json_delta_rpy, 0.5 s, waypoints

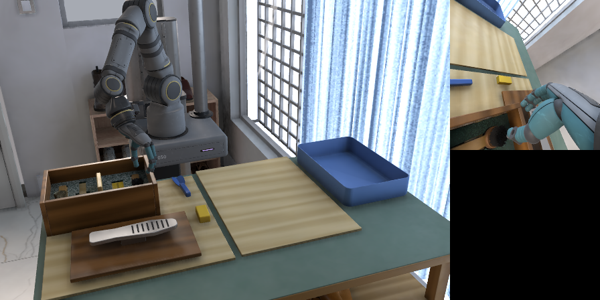R 442 -134 141, 6 -7 -100, 83 56 1, 42, tips 13 12 105, 17 67 106, 4 67 106. Base. Camera 1516 -239 659, -87 27 -41, 31 95 -3

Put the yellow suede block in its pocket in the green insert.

{"arm": {"position": {"x": 58.9, "y": 86.7, "z": -9.3}, "rotation": {"roll": 0.0, "pitch": 6.3, "yaw": 34.2}, "grip": 0.53, "thumb": {"thumb_x": 0.1, "thumb_y": -0.5, "thumb_z": 0.0}, "index": {"index_x": -0.1, "index_y": 0.0, "index_z": 0.0}, "middle": {"middle_x": 0.1, "middle_y": 0.3, "middle_z": 0.0}}, "base": {"forward": 0.1, "left": 0.1, "turn_left": 0.0}}
